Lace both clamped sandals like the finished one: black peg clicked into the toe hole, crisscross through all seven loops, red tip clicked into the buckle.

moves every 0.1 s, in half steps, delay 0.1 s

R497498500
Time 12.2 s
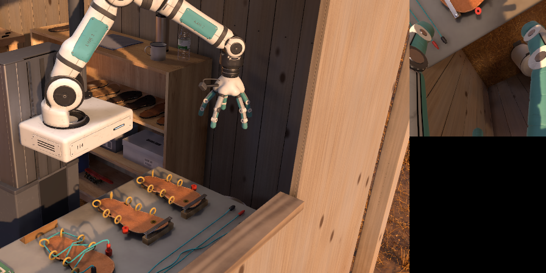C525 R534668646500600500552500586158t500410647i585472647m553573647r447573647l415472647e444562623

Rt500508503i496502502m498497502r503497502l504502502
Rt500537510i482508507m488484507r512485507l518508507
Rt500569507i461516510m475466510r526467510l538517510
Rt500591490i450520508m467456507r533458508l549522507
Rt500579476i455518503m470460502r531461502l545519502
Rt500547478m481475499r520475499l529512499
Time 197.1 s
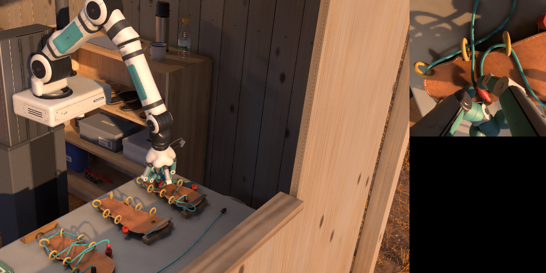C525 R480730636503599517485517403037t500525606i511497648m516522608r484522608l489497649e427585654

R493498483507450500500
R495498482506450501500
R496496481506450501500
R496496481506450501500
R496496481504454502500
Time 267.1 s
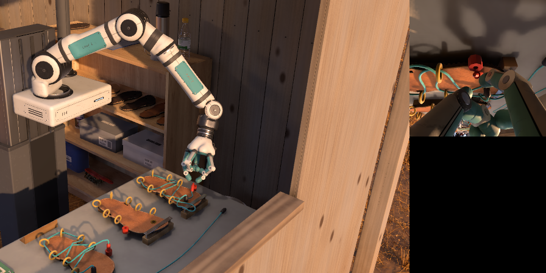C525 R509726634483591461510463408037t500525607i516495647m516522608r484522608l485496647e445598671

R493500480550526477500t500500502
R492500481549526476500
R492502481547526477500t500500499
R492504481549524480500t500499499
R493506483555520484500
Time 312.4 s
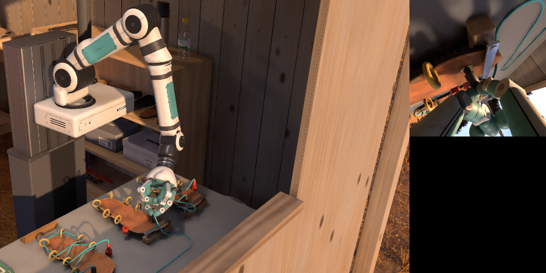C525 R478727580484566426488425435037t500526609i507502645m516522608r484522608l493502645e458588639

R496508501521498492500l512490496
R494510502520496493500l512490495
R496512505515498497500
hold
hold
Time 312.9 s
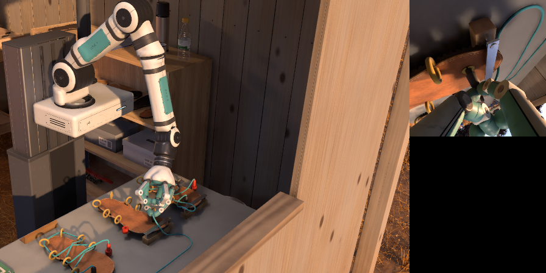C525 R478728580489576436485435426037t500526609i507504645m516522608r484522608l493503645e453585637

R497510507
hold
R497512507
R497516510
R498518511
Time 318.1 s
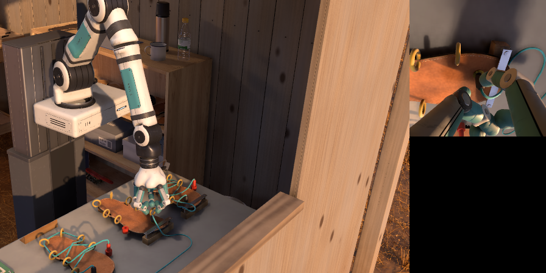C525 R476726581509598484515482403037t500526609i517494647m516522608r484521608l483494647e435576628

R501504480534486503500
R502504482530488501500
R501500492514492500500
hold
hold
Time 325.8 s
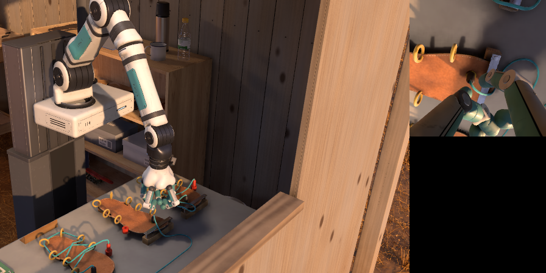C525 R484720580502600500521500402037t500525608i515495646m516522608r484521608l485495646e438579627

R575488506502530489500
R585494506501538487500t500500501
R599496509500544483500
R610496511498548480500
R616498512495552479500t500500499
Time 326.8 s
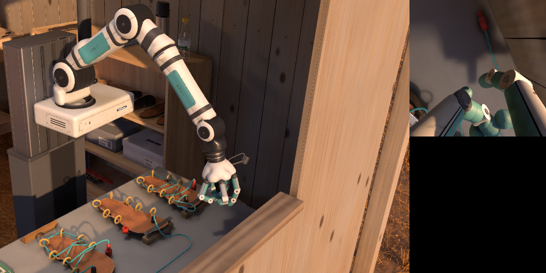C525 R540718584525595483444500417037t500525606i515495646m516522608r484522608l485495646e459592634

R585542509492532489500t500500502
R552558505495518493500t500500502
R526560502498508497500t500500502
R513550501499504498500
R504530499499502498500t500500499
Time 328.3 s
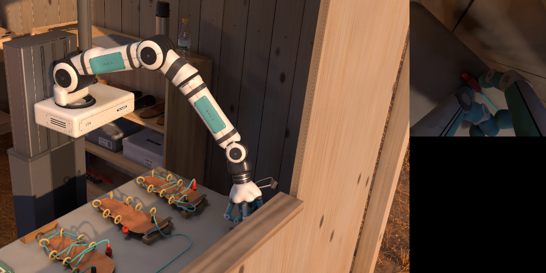C525 R557739586525593474428500431037t500525608i515495646m516522608r484522608l485495646e472613634

R489498508511500509500
R487498509511500509500
R488498511512500511500t500500499
R486500512514500512500
R486502512515498514500t500500501
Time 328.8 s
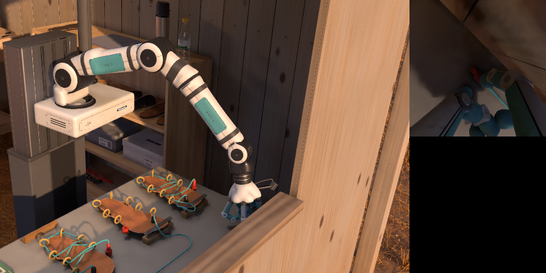C525 R555739588518597482428501431037t500525607i516495647m516522608r484522608l485495646e472613633

R484504511515498514500i497499500
R482508513513500515500t500500502i496499500
R482510513513500515500
R486510512515500514500
R487504509515500514500t500499499
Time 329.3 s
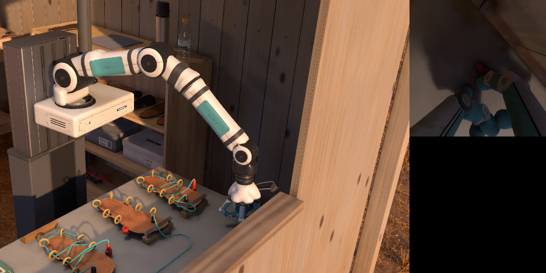C525 R551740592504600496428500430037t500526608i512496645m516522608r484522608l485495646e473619631

R489502508
hold
R497498502501500502500t500500499
hold
R499498498t500500501
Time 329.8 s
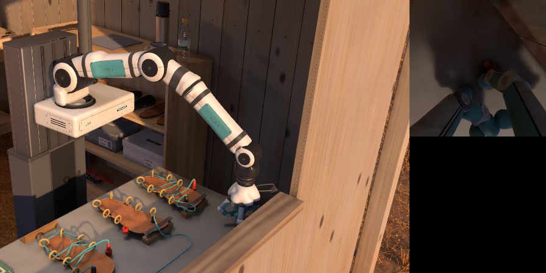C525 R550741593500600500428500431037t500525606i514495647m516522608r484522608l485495646e474621631

Ri501500500
Rt500500502
Rt500500502
R497496500
R497480500t500500499
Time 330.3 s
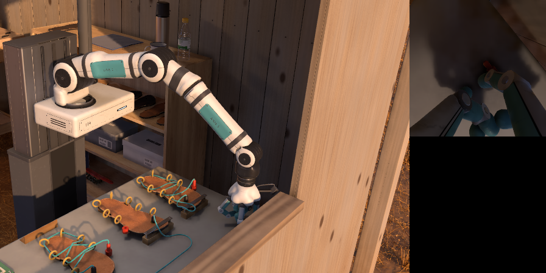C525 R550740593500600500428500431037t500525608i515495647m516522608r484522608l485495646e474621631

R499462496498500497500
R504454492494498492500
R508460487488496486500t500500499
R517484479479494478500
R520506473474494474500t500500501
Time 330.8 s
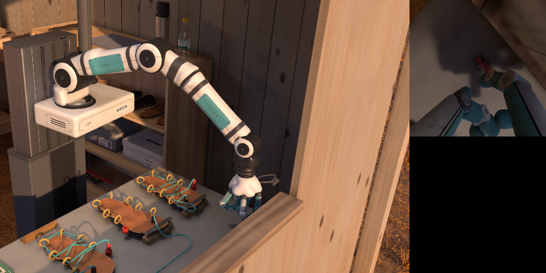C525 R553732590510599491430501429037t500525606i515495647m516522608r484522608l485495646e471612632

R513512484483496483500
Rt500500502
Rt500500502
hold
R497500500t500500499
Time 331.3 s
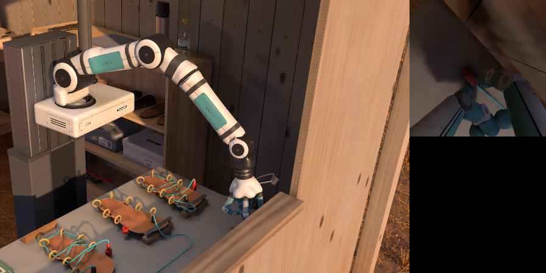C525 R555734588518597484431501427037t500526608i515495647m516522608r484522608l485495646e471611633

R497508500t500499499
R496520501500502500500
R497524502t500500499
R497522502500502500500
R493514505503502505500t500500501
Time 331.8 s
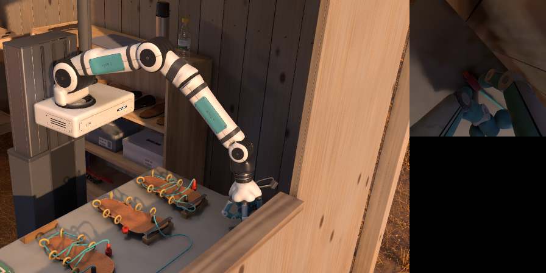C525 R555739588517597484430500428037t500525607i515495647m516522608r484522608l485495646e472614633

R489506508510502510500
R487500509515500514500t500500502
R485500510516500516500
R485502513517500517500t500500499i499500500
R485504513516500516500
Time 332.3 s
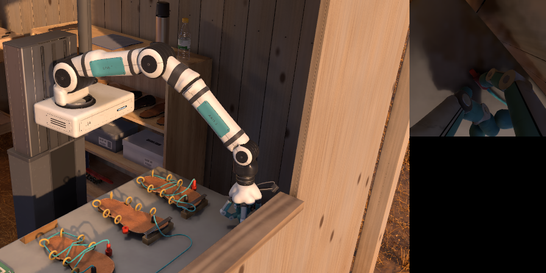C525 R552740590507600494430500429037t500525608i516495647m516522608r484522608l485495646e473618631

R489504508511500509500
hold
hold
Rt500500501i499499500
R493504500501498502500
R492504489501486504500t500500502
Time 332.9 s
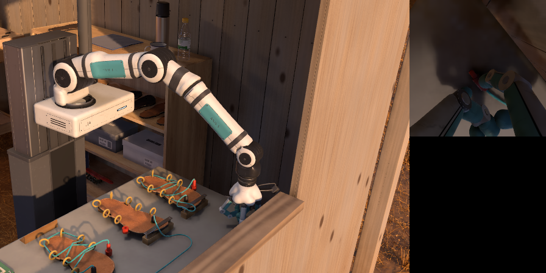C525 R551740592501600500430501429037t500525607i515496647m516522608r484522608l485495646e473621630

R491504480501476504500
R493506483501482502500
R497504492t500500499
Rt500499499
hold
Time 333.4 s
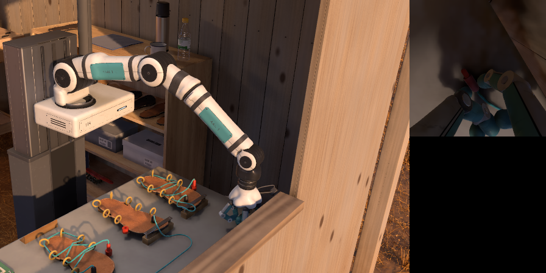C525 R551741589500600500439500421037t500526608i514495646m516522608r484522608l485495646e473624629

Rt500500499
hold
Rt500500501i497502500l504501500
hold
Rt500500502i497503500l504500500
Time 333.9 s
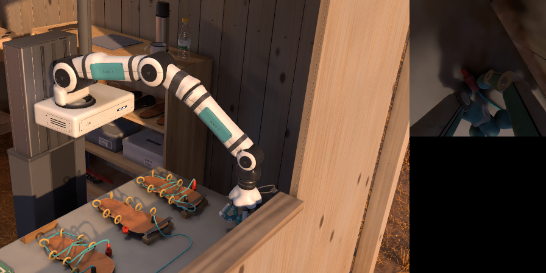C525 R550741589500600500439500421037t500525607i512496646m516522608r484522608l487496647e473624629

Rt500500502i497503500l504500500
Ri497503500
Rt500500499l504500500
hold
hold
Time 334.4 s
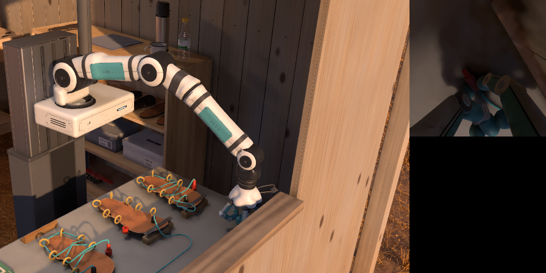C525 R550740589500600501439500421037t500525607i511497648m516522608r484522608l488496648e473624629

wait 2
R496502498i494500498
R496500498t500500501
R496494498t500500502i494499498
R496486501i493500497
R497478500i492501496
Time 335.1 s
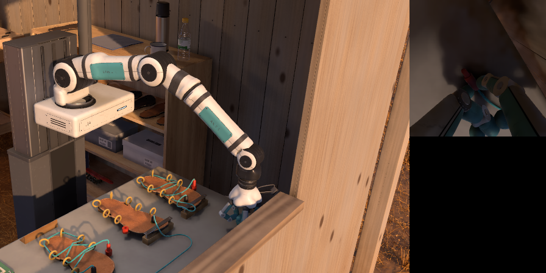C525 R550740589499600501439500421037t500526608i510496648m516522608r484522608l487496649e473623629

R497474500t500499499i492502496
R497480500
hold
hold
hold
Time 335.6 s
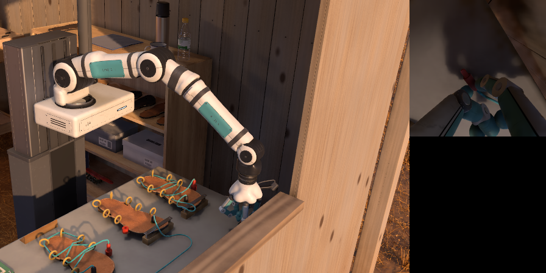C525 R550736589499600500439500421037t500525607i508497647m516522608r484521608l486496649e473620629

R492478496497490502500
R485458489493480505500
R477454482492468503500
R470468475496458501500
R466476473498452501500
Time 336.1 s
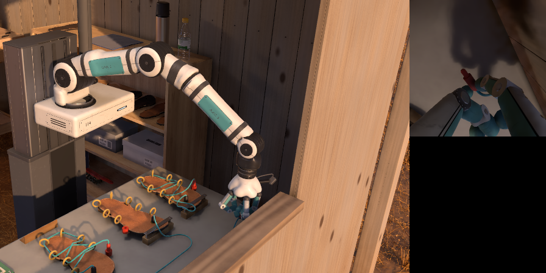C525 R547729586498600496454495412036t500525607i508497647m516522608r484522608l486496649e470613629

R467478474500452500500
R467480474500452500500
R466482475500452500500
R464484476500452500500
R463484475500452500500
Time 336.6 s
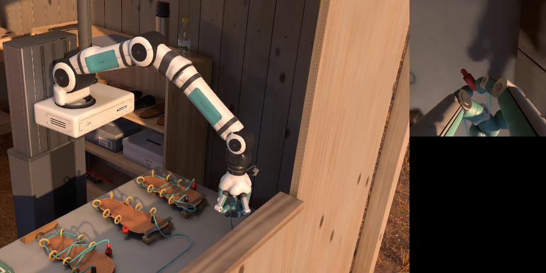C525 R539724579500600495497495400036t500525607i508497647m516522608r484522608l486496649e464606627

R460486474500452500500
R457488474500452500500
R456490475500452500500
R456490475500452500500
R454492476500452500500
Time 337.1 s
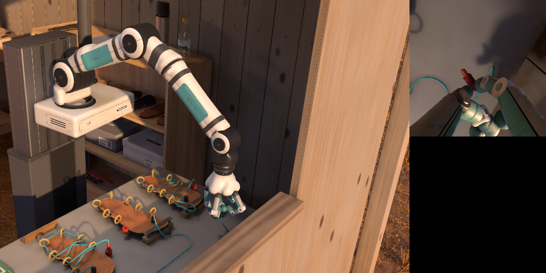C525 R528721572502600495540495409036t500525607i508497647m516522608r484522608l486496649e458599624

R450494474501452502500
R447496476501450502500
R447494476500450500500
R448494478500452500500
R449494480500456500500
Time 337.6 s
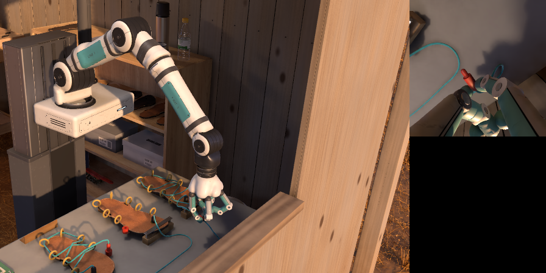C525 R515720566504600497576495435036t500525607i508497647m516522608r484522608l486496649e451594620

R466496487500472500500
hold
R498498501500498500500
hold
hold
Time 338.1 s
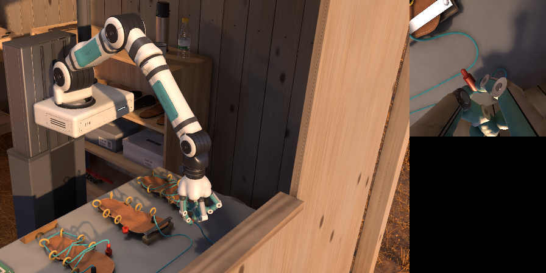C525 R510720564504600498586495449036t500525607i508497647m516522608r484522608l486496649e449593620

hold
hold
B497500500
B487502500
B471504500
B457505500
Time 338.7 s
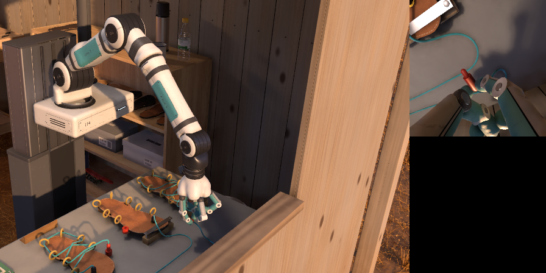C525 R509720565504600498586496449036t500525607i508497647m516522608r484522608l486496649e448593621

B449506500
B448507500
B454506499
R503504498 B466504499
B483502500
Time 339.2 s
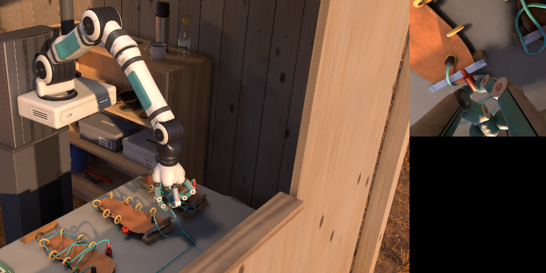C525 R488719581504600498586495449036t500525607i508497647m516522608r484522608l486496649e428593636

hold
hold
hold
hold
hold
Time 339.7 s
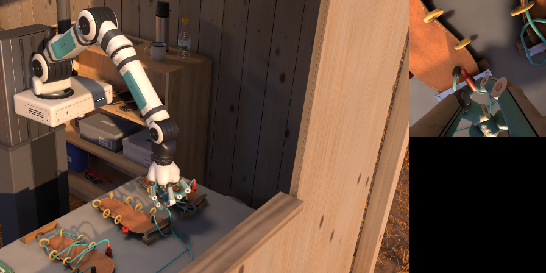C525 R486720583504600498586496449036t500525607i508497647m516522608r484522608l486496649e425593639

hold
hold
hold
R504518502498498501500
R506536505496494501500
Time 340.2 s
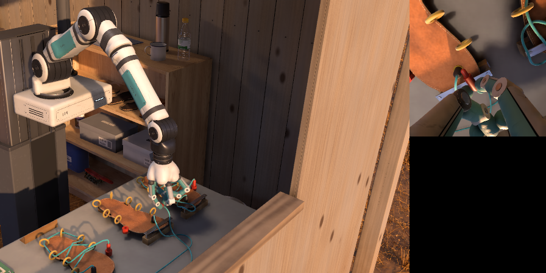C525 R485720583504600498586495449036t500525607i508497647m516522608r484522608l486496649e425594639

R505544514491488504500
R498538521487484506500
R494532523487484509500
R492528520487486509500
R495516513491490504500
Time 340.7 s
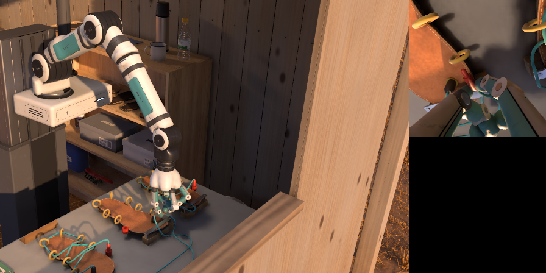C525 R486731587499599489592496460036t500525607i508497647m516522608r484521608l486496649e430597641

hold
hold
hold
R491500504489504508500
R486502508478508513500
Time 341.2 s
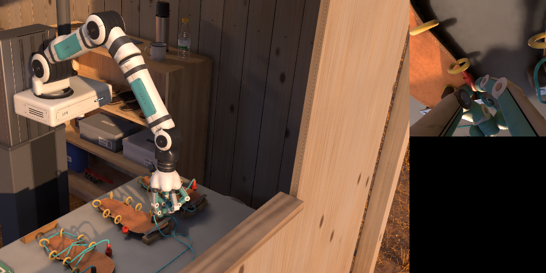C525 R485732588498599485593496463036t500525607i508497647m516522608r484522608l486496649e431597642

R488502511476508514500
R490502510479508512500
R490502507481508511500
R490502507481508511500
R487504509480510514500
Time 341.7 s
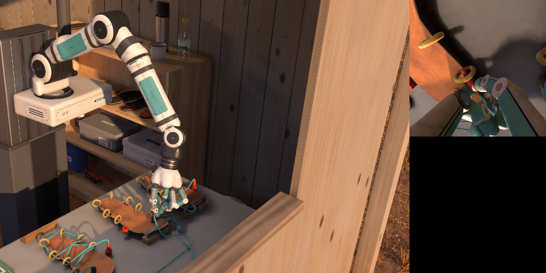C525 R482733590486594468590499457036t500525607i508497647m516522608r484522608l486496649e435598647

R485504513480512517500
R489502508485508510500
hold
hold
hold
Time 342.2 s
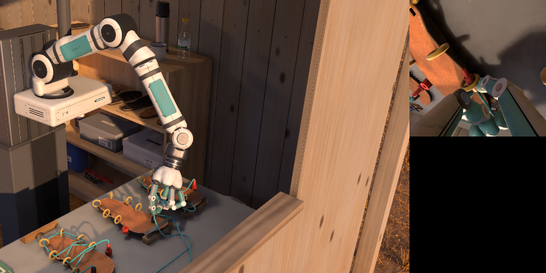C525 R480734591475587457587501451036t500525607i508498647m516522608r484522608l486496649e439600650

R497500502
R495500503
hold
R496498501i500499500
R496498501i501497500l505499498
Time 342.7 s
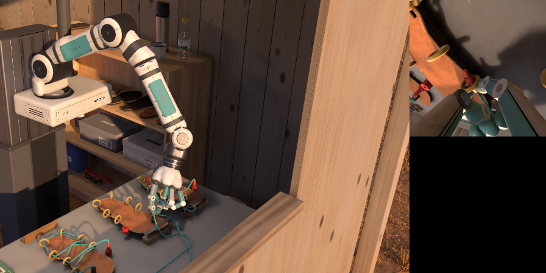C525 R480734592475587457587501451036t500525607i507499647m516522608r484522608l485497649e439600650

Ri502496500
Rt500500501i503497501l497497500
Rt500500502i503497500l497496500
Rl498495500
Rt500500499l498495500
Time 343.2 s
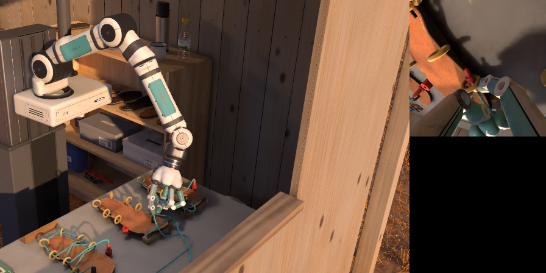C525 R480734592475587457587501451037t500525608i509499646m516522608r484522608l484496649e439600650

Ri503497500l498494500
Rt500500498i504497501
Ri505497502
Ri507496504l498495500
Rt500500501
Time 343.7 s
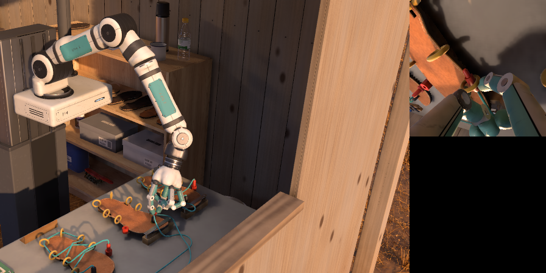C525 R480734592475587457587501451037t500525606i513497646m516522608r484522608l484494648e439600650

hold
hold
R501484502497516502500t500500502i495504497l503501499
R506472505490528502500i495503498l504501498
R499474516484522499500t500500499i493504497l506501498
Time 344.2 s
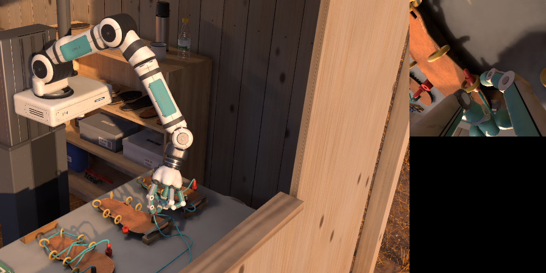C525 R480732592471586458583501445037t500525608i516496648m516522608r484522608l483495647e440601651

R484488523481508494500i499500499l502501499
R476500522481504491500i501498500l499500501
R477510516486504490500i503497500
R480518502491504494500l498499501
R484522492t500500501
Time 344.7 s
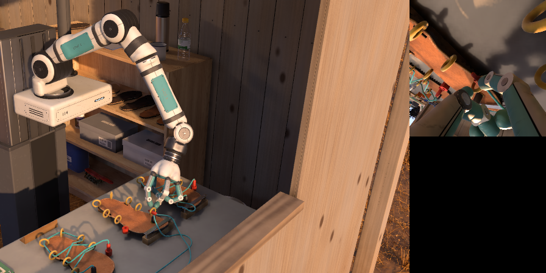C525 R476731596472581448578488439037t500525606i514496646m516522608r484522608l486495647e440598655

R489518488t500500502
R491512491t500500502
R495504496t500500502
hold
Rt500500499
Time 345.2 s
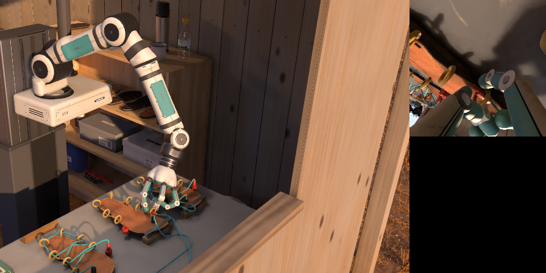C525 R475735595472580447578487438037t500526608i515495646m516522608r484522608l485495647e441600653

Rt500499499
Ri496501500l503501500
Rt500500499
Rl503501500
Rt500500501i496501500l503501500
Rl503501500
Rt500500502i496501500l503501500
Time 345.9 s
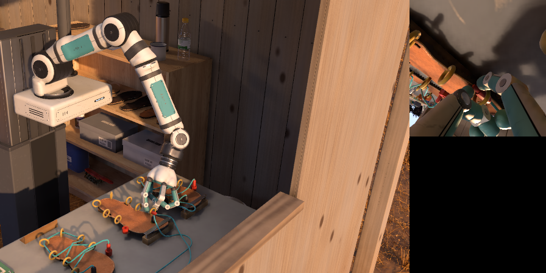C525 R475735594472580447578487438037t500525607i511496647m516522608r484522608l488496647e441600653

Rt500500502i497501500l503501500
Ri496501499l503501499
Rt500500498i495501498l503501499
Rt500499499i494502497l504502499
Ri493502496
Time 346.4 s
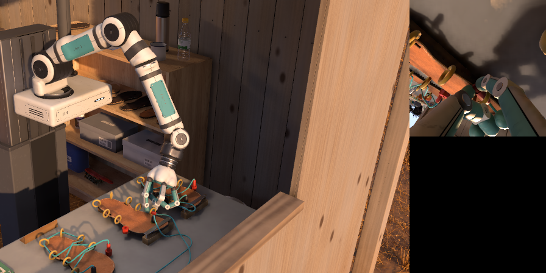C525 R475735595472580447578487438037t500525607i509497647m516522608r484522608l489497648e441600653

Rt500500499l506501498
Ri495500497l509501496
hold
R497498500506498501500
R496496498514494502500
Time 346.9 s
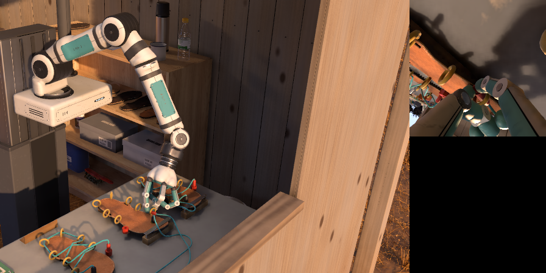C525 R475735594472580447578487438037t500525606i507498647m516522608r484522608l489498649e441600653

R494494499521490505500
R494494499525488507500
R494494499527490508500
R493494500527490508500
R493494500525490507500
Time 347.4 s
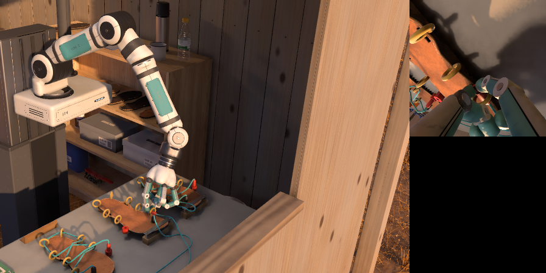C525 R474734595471588463583504445037t500525606i508498647m516522608r484522608l490497649e437598650

R490492497526486506500
R490492497526482506500
R490490497526482506500
R489492498526482506500
R491492494522480504500
